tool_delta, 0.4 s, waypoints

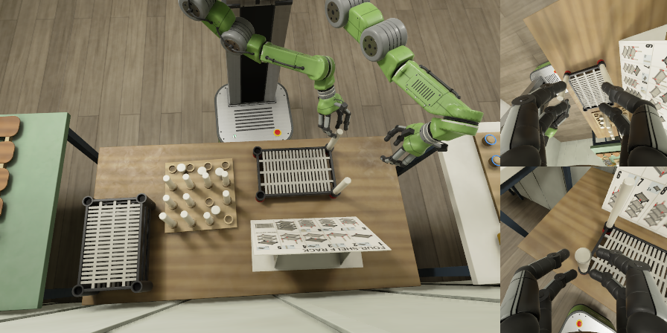R 346 1083 531, 37 76 -54, -82 -1 -58, 38, tips 18 -28 146, 18 26 146, -18 17 145, -18 -18 145. L 468 939 391, -26 96 8, -31 0 -95, 52, tips 18 34 147, 18 -34 146, -18 -34 146, -18 34 146. Base. Camera 1266, 2 94 33, 100 -2 0

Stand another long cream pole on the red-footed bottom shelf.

R515539460500500500515t500495501i500505501m500512502r500490501 L499500500500500501501t500500500i500500500m500500500r500500500 B500500500
